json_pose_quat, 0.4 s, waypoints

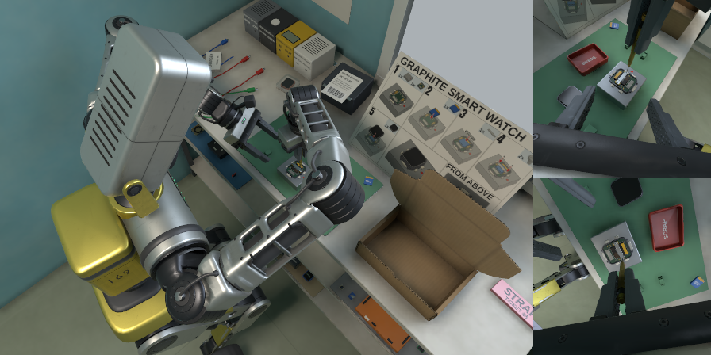R 434 19 125, -1 0 -100, 100 -3 -1, 8. L 385 95 104, 47 -63 -62, -80 -59 0, 70. Base. Camera 90 -458 1017, 22 45 -86, 85 -52 -5
{"right": {"position": [0.434, 0.019, 0.125], "rotation": [0.002, -0.719, -0.695, 0.002], "gripper": 0.008}, "left": {"position": [0.385, 0.095, 0.104], "rotation": [0.195, 0.802, -0.406, 0.392], "gripper": 0.070}, "base": [0.000, 0.000, 0.000]}

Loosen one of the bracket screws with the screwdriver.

{"right": {"position": [0.434, 0.019, 0.127], "rotation": [0.005, -0.718, -0.696, 0.000], "gripper": 0.000}, "left": {"rotation": [0.196, 0.803, -0.404, 0.392]}, "base": [0.001, 0.000, 0.001]}
